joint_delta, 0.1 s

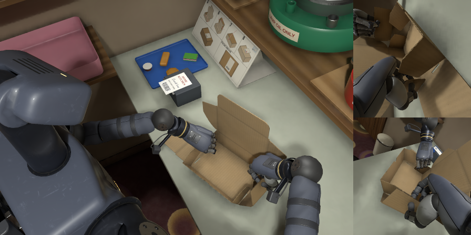R joints 39 42 -44 93 89 -77 -61, 486 -168 104, 0 4 -100, -4 100 4, 0, tips 17 31 106, 20 45 106, 7 45 63, -10 42 56, -22 42 51. L joints 12 24 -35 105 36 -50 -60, 506 68 29, 58 5 -81, -10 100 -1, 0, tips 16 -37 106, 19 -50 108, 6 -46 61, -10 -43 56, -22 -41 51. Torso joints 756. Base. Camera 42 -448 1064, 35 52 -78, 76 -65 -10

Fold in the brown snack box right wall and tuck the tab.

R530466468519447488568501t500501498i501496497m500500501r500500500l500500500 L501499495477509510488500t504481490i504517487m500501502r500500500l500500501 B500500500
